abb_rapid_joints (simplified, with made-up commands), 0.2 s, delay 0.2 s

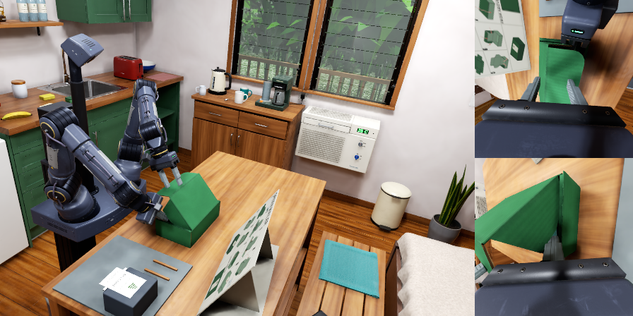R joints -19 21 -23 111 44 40 -37, 474 -108 91, 29 60 -75, 10 -79 -60, 0. L joints -50 27 -5 91 -36 60 -32, 464 -36 210, 47 -1 -88, -88 0 -47, 54. Torso joints 442. Base. Camera 1081 -999 899, -32 84 -44, 91 39 10
T_ROB_R: MoveAbsJ [-18.8,21.4,-23.2,111.2,44.0,40.3,-36.9], v10, fine, tool0;
T_ROB_R: g_MoveTo 0.0;
T_ROB_L: MoveAbsJ [-49.6,26.9,-4.9,90.6,-36.1,60.0,-32.2], v10, fine, tool0;
T_ROB_L: g_MoveTo 54.2;
Set_torso [441.8];
Set_base [0.0,0.0,0.0];

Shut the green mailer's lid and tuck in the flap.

T_ROB_R: MoveAbsJ [-18.8,21.8,-23.4,111.5,43.5,39.8,-36.8], v30, fine, tool0;
T_ROB_R: g_MoveTo 0.1;
T_ROB_L: MoveAbsJ [-47.3,30.4,-5.8,91.3,-37.2,54.9,-31.9], v100, fine, tool0;
T_ROB_L: g_MoveTo 53.9;
Set_base [0.0,-0.2,0.0];
